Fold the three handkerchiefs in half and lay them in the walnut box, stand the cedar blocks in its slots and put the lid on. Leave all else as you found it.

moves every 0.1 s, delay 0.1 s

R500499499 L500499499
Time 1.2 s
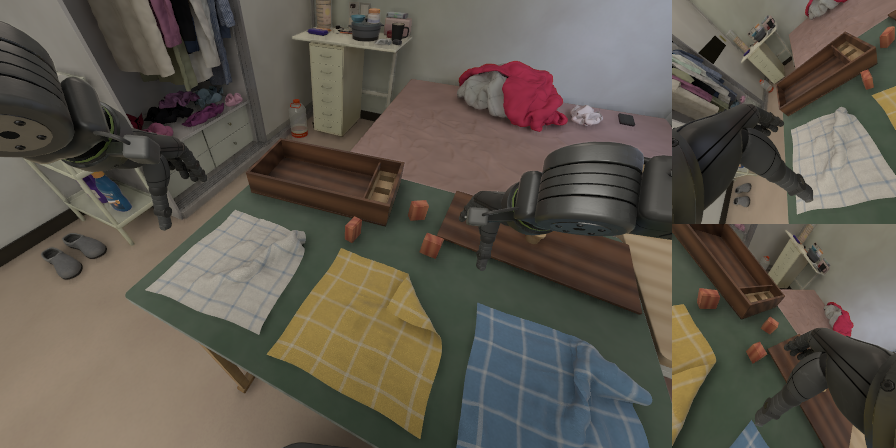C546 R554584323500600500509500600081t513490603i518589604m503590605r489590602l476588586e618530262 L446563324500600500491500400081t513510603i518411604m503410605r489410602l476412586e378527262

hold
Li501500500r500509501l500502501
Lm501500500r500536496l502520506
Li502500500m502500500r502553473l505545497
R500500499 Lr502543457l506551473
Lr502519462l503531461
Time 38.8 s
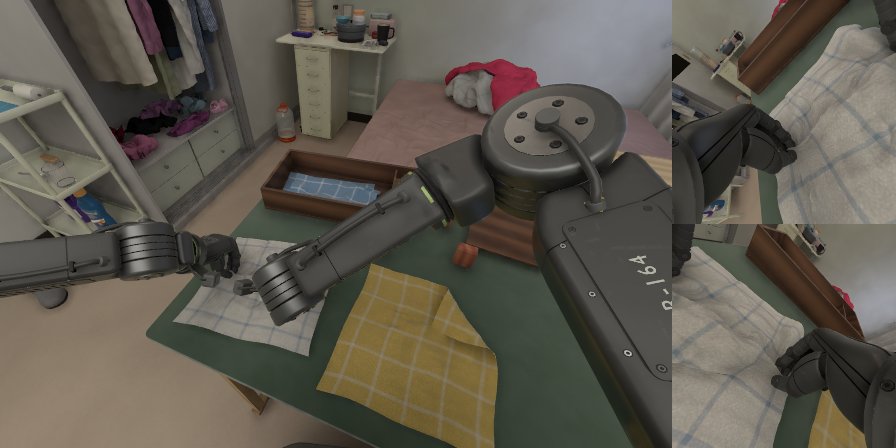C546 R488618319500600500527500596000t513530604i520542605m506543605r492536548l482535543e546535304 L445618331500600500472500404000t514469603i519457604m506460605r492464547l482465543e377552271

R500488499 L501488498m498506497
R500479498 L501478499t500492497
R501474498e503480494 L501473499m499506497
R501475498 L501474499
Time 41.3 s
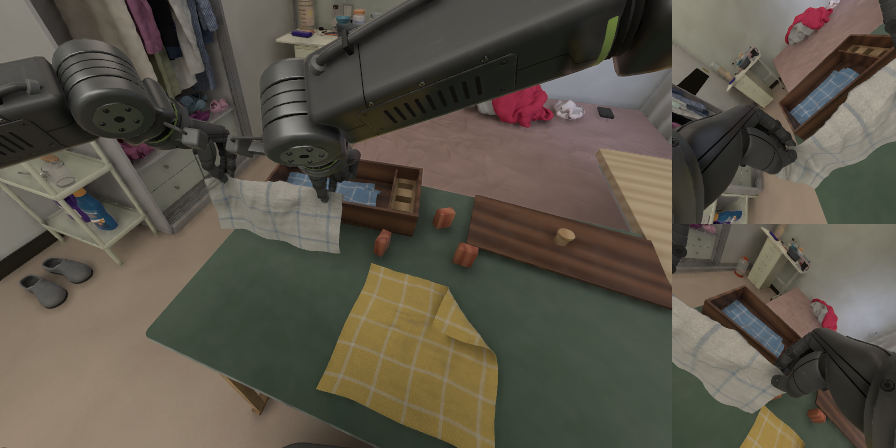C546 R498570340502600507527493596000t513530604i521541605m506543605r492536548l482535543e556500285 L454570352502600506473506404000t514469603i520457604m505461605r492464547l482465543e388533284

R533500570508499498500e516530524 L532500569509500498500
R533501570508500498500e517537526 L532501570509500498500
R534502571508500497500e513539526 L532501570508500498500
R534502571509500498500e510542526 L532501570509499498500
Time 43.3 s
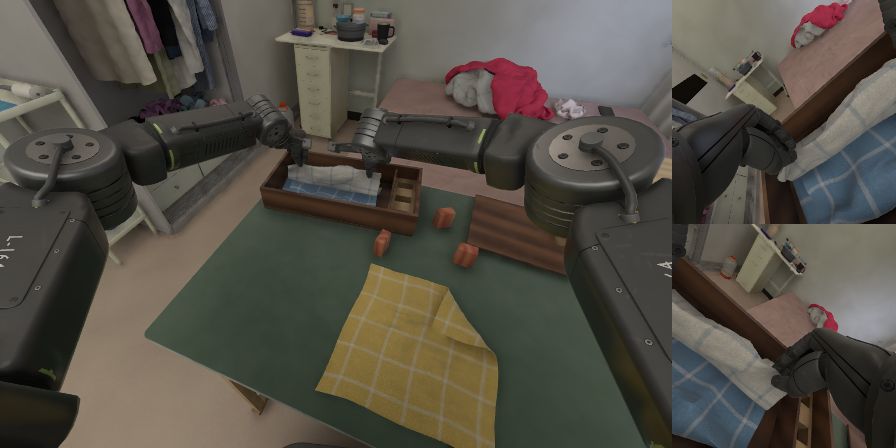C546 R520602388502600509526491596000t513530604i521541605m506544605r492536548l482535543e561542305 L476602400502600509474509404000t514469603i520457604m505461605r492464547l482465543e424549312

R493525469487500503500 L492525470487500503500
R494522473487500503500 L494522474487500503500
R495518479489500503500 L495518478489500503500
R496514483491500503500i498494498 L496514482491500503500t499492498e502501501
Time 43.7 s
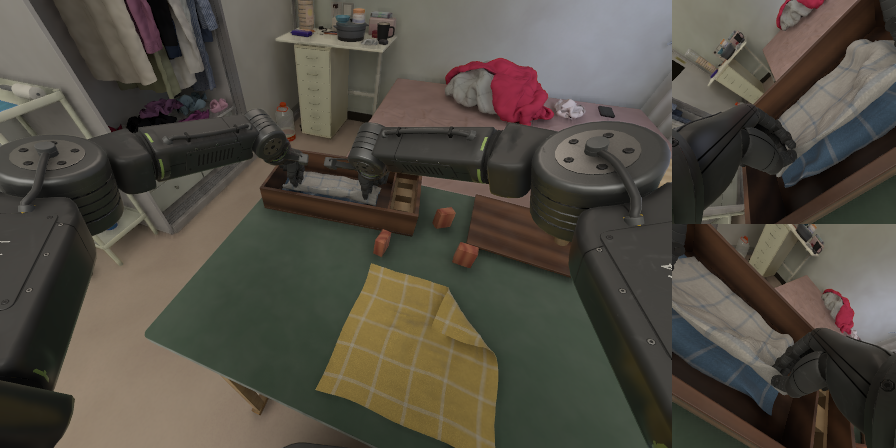C546 R517610379499600495526505596000t513530604i521541605m506543605r492536548l482535543e563544305 L473610390499600495474495404000t514469603i520457604m505461605r492464547l482465543e421550311

R498510489494500502500t500506498i499499499m499499498r500499501l500500501 L498509488494500502500t499496499i500499500m500500499r500501501l500500501
Rt500498500i500508501m499507500r500499504l501499503 Lt499503500i500492501m500490500r500502505l501502504
Rt500494500i500511500m499512500r500498506l501498506 L500501497t498508501i500488501m500484500
Rt500491501i500514500m500511501r500499505 Lt498510502m500485501l501502505
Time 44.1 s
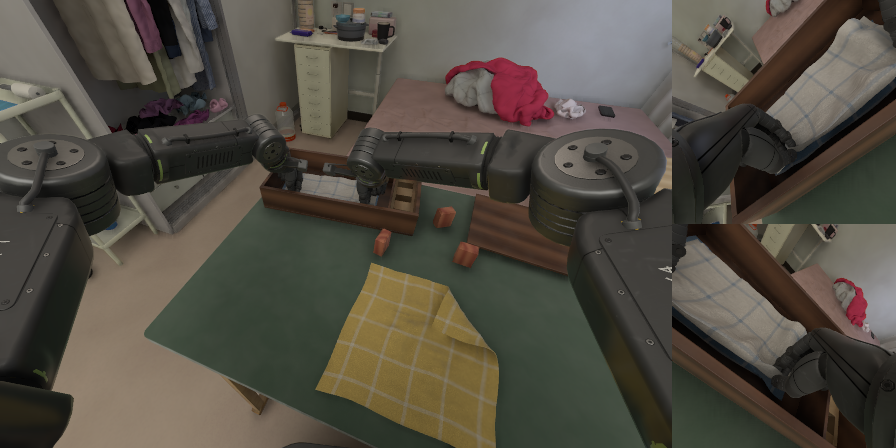C546 R516613375497599489526512596003t513530604i520545605m505547605r492535550l482534545e563545305 L472613387497599489474488404002t514469603i520453605m505456605r492466550l482466545e421549311

Rt500494501i499509500r499500503 Lr500500502
Rr500500502 Lt500503500m500497500r500500502l500500503
Ri500501500l500500501
Lr500500502l500500501
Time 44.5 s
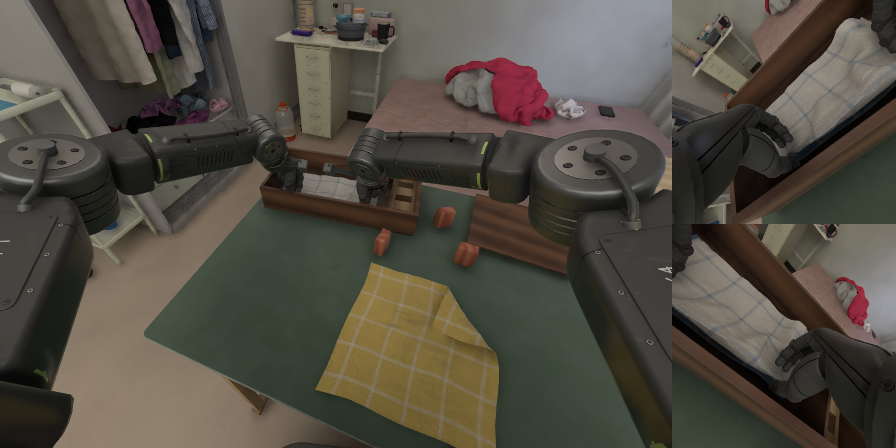C546 R516613375497599488526512596020t513523605i520556605m506556605r492534555l482533550e563545305 L472613387497599488474488404020t513477604i520445605m505444605r492466554l482467550e421549312

hold
Lr500500502
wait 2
L500493499
L500485499
L501470499
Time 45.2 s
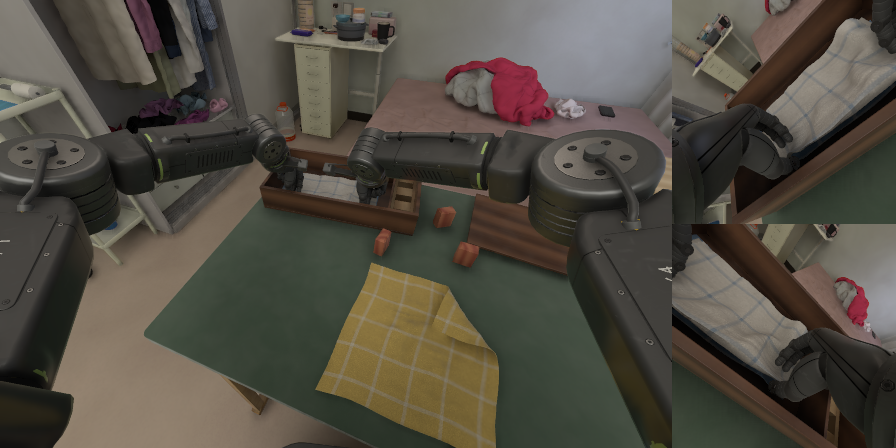C546 R516613375497599488526512596020t513523605i520556605m506556605r492534555l482533550e563545305 L472612387497599488474488404020t513477604i520445605m505444605r492466556l482467550e421549311

R501498498 L502456497
R501493498 L506447489
R501485498 L512446478501499500500t500503500i500496500m500497500
R500470499 L521460462t500509500i500491500m500491500e489472491
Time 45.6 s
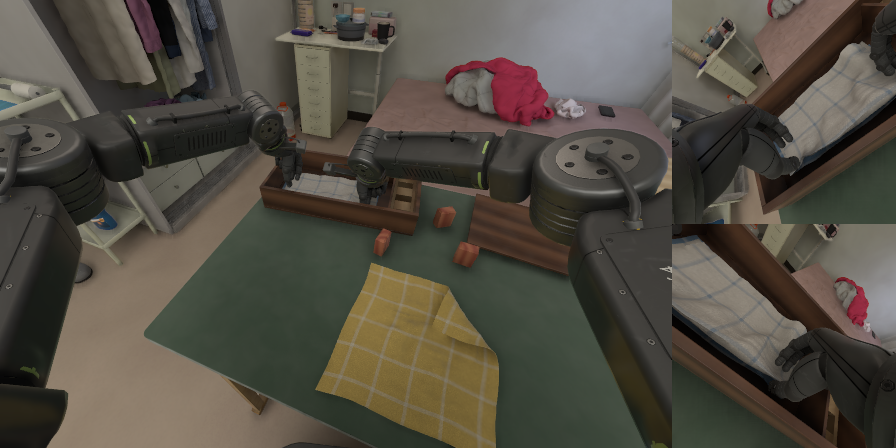C546 R516612375497599488526512596020t513523605i520556605m506556605r492534555l482533550e564544305 L473598385497599489474488404022t513478604i520444605m505444605r492466556l482467550e419542310

R502456497 L528478449502498499500t500511500i500489500m500489500
R508448491501499500500e513470493 L534493439503498499500
R518448481502498500500t500504500i500497500m500497500e527466488 L536501435503498499500
R532463469503498499500t500504499i500499500m500498499 L537504433503498499500
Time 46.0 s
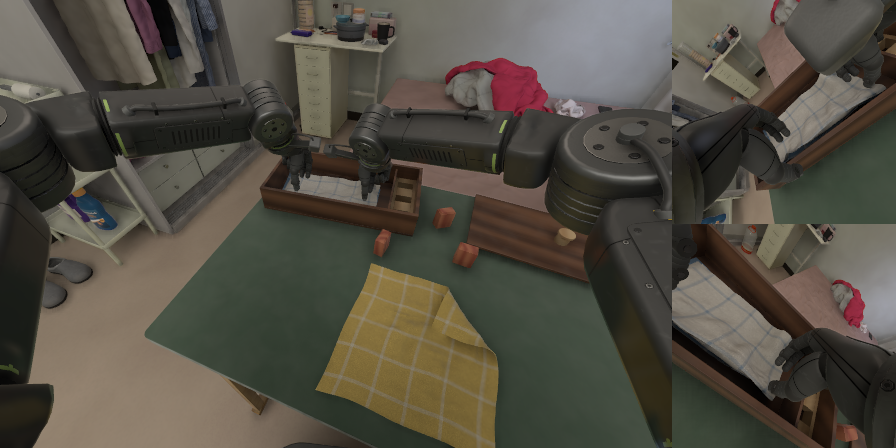C546 R518599374497599489525511596019t513524605i520555605m506555606r492534555l482533550e568537303 L482593369498600492476492403042t513488604i520433605m505433605r492466556l482467550e416536307

R543482458504497499500t500509498i499496499m500496499r500500499l500500499 L538505432503498499500
R551497451505497499500t500501500i500499500m500499500r500500501l500499500 L538505432503498499500
R553505448505496499500t500504499i500498499m500498499r499500500l500500499e565491466 L538505432503498499500e518492505
R552508448505496499500t500498501i500499501m500499501r500500501l500500501e561495463 L538505432503498499500e526484506
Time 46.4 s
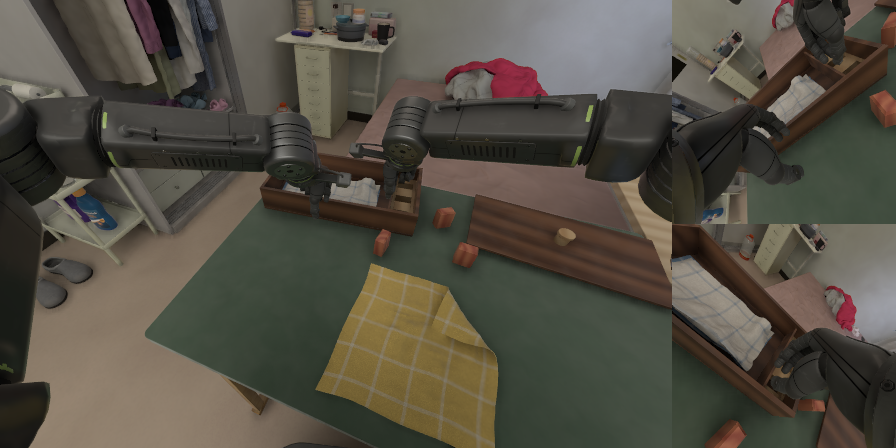C546 R532594361498600495522505597011t513529604i520553605m506552605r492534555l482532550e586531295 L494595349499600496479496402043t513489604i520433605m505433605r492466556l482467550e417534307

R547508452505496499500t500501500i500499500m500499500 L538505433e537471504
R537507461t500505498i500497499m500497499r500500498l500500499 L535505436502498499500e545464502
R527505472502498499500t500498500i500499500m499500500r499500500l501500500 L531505442502498500500e548462499
R516503483t500497501m500501501r500500501l501500500 L524504454e542471498
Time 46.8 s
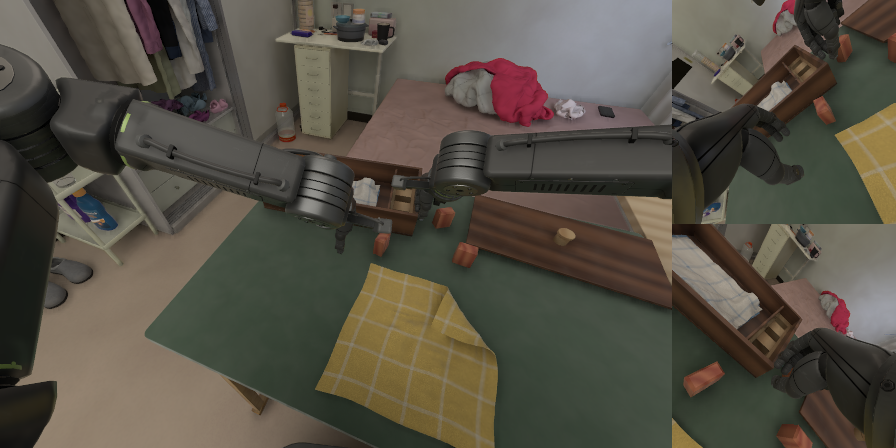C546 R544597349499600500519500598006t513531603i520550605m505550604r492534554l482533549e600530285 L505596330500600499481499402043t513489604i520433605m505433605r492466556l482467550e429525309

Ri500501501r500500501l500500501 L516503467501499500500e534477496
L509501480e521485496
R500500498
hold
